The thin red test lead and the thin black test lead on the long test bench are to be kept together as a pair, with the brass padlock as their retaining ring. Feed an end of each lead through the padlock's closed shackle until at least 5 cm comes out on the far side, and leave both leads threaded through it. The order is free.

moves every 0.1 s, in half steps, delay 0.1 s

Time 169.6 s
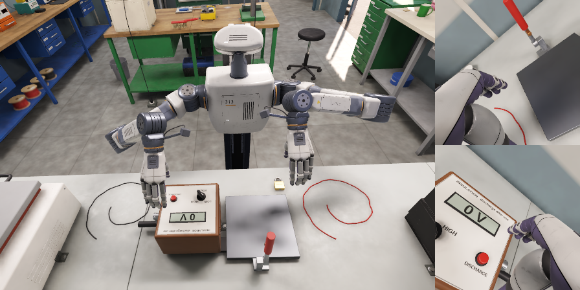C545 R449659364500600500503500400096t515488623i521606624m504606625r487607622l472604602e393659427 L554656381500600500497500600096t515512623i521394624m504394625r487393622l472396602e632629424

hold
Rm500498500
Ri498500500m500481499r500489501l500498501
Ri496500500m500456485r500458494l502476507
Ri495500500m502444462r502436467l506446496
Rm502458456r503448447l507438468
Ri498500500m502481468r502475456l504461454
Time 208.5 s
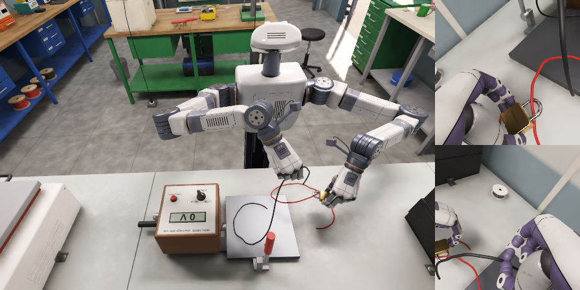C545 R551645365525596511540500408000t517535607i520548608m507545563r490543556l478542551e453625407 L588686369478597509539500592036t516486625i523432624m508437625r490457556l478458551e676654435

hold
hold
hold
R510492492
R520484484
R526486483
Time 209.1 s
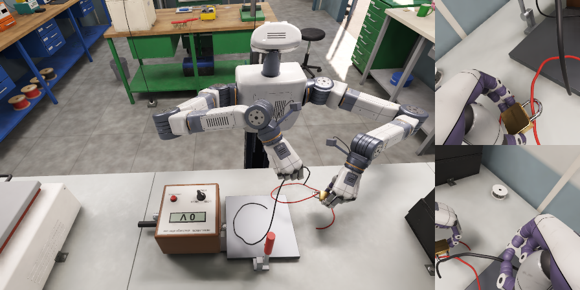C545 R552644364525596511540500408000t517535607i520548608m507545563r490543556l478542551e455624406 L588686370478597509539500592036t516486625i523432624m508437625r490457556l478458551e676654435

R526492483
R524496482
R520498484
R514500490
hold
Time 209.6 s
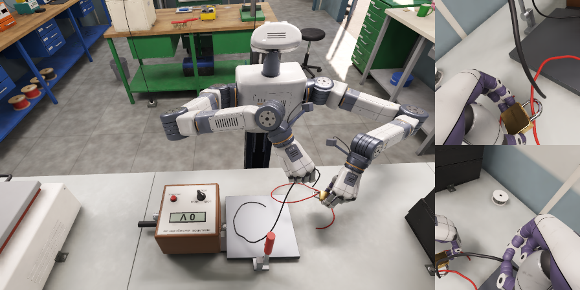C545 R558643360525596511540500408000t517535607i520548608m507545563r490543556l478542551e461623404 L588686369478597509539500592036t516486625i523432624m508437625r490457556l478458551e676654435

hold
hold
hold
hold
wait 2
L492496508
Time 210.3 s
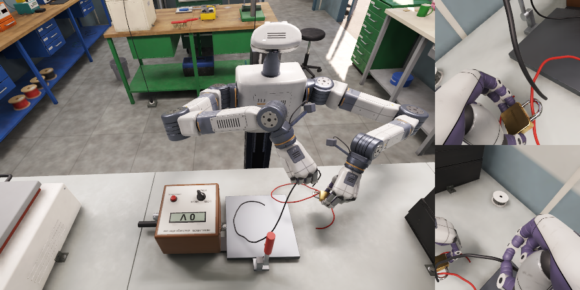C545 R558643359525596511540500408000t517535607i520548608m507545563r490543556l478542551e461623404 L588686370478597509539500592036t516486625i523432624m508437625r490457556l478458551e676654435

L486492514
L480488516
L480488516
L480488516
L482490516
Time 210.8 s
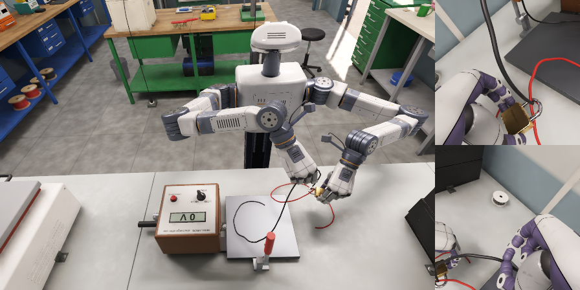C545 R558643359525596511540500408000t517535607i520548608m507545563r490543556l478542551e461623404 L584684373478597509539500592036t516486625i523432624m508437625r490457556l478458551e675653433

L488494510
L496496504m498516493
hold
hold
hold
L500494502
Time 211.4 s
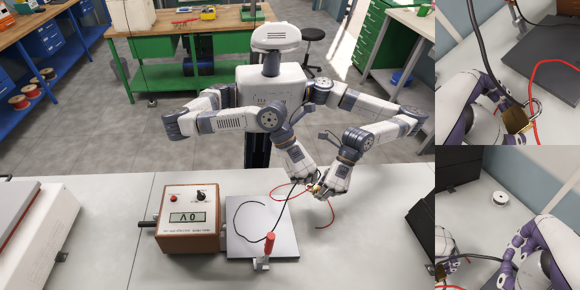C545 R558643359525596511540500408000t517535607i520548608m507545563r490543556l478542551e461623404 L582683375478597509539500592036t516486625i523432624m507437626r490457556l478458551e674653433

L502488504
L504480504
L506478502
L506478500
L506478498
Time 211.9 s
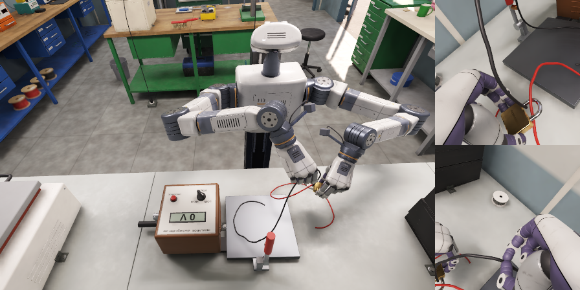C545 R558643359525596511540500408000t517535607i520548608m507545563r490543556l478542551e461623404 L583678375478597509539500592036t516486625i523432624m507437626r490457556l478458551e675651433

L504476498
R500502500 L504478500
R500518500500500502500 L506490498
R502538502 L506506496
R504548502498500502500e494512498 L506514496
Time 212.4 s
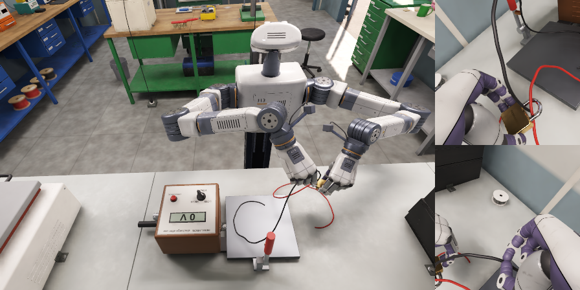C545 R558646360524596511540500408000t517535607i520548608m507545563r490543556l478542551e461624403 L585675375478597509539500592036t516486625i523432624m507437626r490457556l478458551e675650433

R504550502498500504500 L504516496
R504548504 L504516496
R506548504500500504500 L506516496
R508548504 L506514496
R510548506498500502500 L506514496
